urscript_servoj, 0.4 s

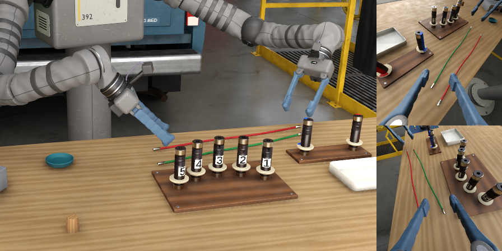R joints 44 30 -34 93 -134 90 -59, 621 -88 87, 26 66 -71, 93 -37 0, 56. L joints 46 48 -27 70 -116 99 -94, 638 356 85, 27 -65 -71, -92 -38 0, 56. Camera 1808 -844 663, -76 53 -37, 56 83 4
servoj([0.7653, 0.5189, -0.5971, 1.6230, -2.3388, 1.5774, -1.0277]) # right
rq_move(140) # right
servoj([0.7976, 0.8442, -0.4781, 1.2304, -2.0246, 1.7272, -1.6378]) # left
rq_move(140) # left

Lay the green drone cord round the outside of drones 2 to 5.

servoj([0.7078, 0.4670, -0.6162, 1.6011, -2.4065, 1.4889, -0.9614]) # right
rq_move(210) # right
servoj([0.7563, 0.7960, -0.4848, 1.1984, -2.0287, 1.6568, -1.6336]) # left
rq_move(209) # left
